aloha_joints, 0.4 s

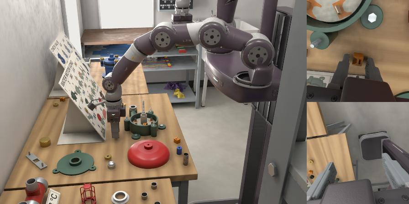R joints 52 -8 12 135 0 41 37, 203 -370 1163, 0 -1 -100, -100 -3 0, 94. L joints -17 70 14 56 0 41 -167, 552 40 883, 0 1 -100, 7 100 1, 34. Torso joints 830. Base. Camera 520 1151 1545, -10 -90 -43, -99 12 -1
[-0.295, 1.221, 0.238, 0.975, -0.008, 0.710, -2.909, 0.36, 0.903, -0.147, 0.210, 2.353, -0.004, 0.716, 0.638, 1.00, 0.830, 0.000, 0.000, 0.000]

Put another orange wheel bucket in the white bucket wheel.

[-0.295, 1.221, 0.240, 0.976, -0.008, 0.705, -2.909, 0.36, 0.902, -0.147, 0.210, 2.352, -0.004, 0.716, 0.638, 1.00, 0.830, 0.000, 0.000, 0.000]
